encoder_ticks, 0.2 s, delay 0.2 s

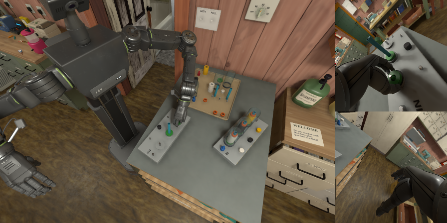R joints 109 113 -82 140 -92 80 -152, 324 -383 1174, 0 0 -100, 100 0 0, 81, tips 13 -10 103, 18 89 104, 3 90 105, -11 90 102, -24 88 86. L joints 61 63 -89 115 81 -39 -22, 416 160 913, -1 0 -100, -34 94 1, 33, tips 13 -15 104, 20 -60 105, 5 -61 106, -9 -35 49, -18 -34 45. Torso joints 800. Base. Camera 697 -198 1651, -41 41 -81, 75 67 -4
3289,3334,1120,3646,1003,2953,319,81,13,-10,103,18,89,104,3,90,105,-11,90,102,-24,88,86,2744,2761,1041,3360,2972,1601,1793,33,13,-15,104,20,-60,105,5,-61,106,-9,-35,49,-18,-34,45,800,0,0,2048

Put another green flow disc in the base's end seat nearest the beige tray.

3289,3334,1120,3646,1003,2953,319,81,13,-10,103,18,89,104,3,90,105,-11,90,102,-24,88,86,2744,2760,1040,3359,2972,1601,1793,31,13,-16,104,20,-60,106,5,-60,106,-9,-35,50,-18,-34,45,800,0,0,2048
